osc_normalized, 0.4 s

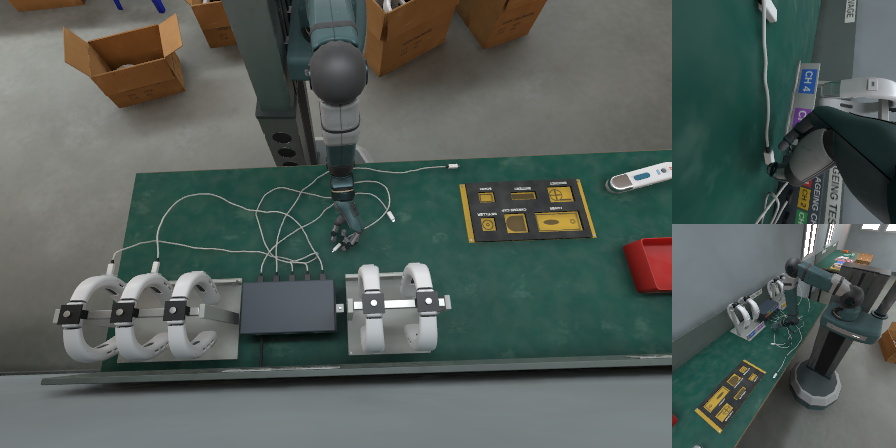R 91 -473 22, -46 -55 -70, 76 -65 1, 12, tips 15 28 124, 15 67 125, 6 43 74. Base. Camera 118 -753 989, -4 33 -94, 100 2 -3

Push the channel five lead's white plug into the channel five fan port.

[0.005, -0.002, -0.015, 0.001, 0.008, 0.009, 0.74, 0.000, 0.000, 0.000, 0.000, 0.000, 0.000, 0.000, 0.000, 0.000, 0.000, 0.000, 0.000]
